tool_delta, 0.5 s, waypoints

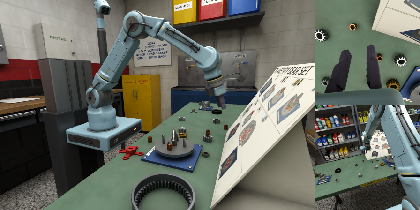R 262 139 630, 33 94 2, 2 1 -100, 27. Camera 256, -1 20 98, 100 3 0

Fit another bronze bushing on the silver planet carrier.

R513473561498501503500
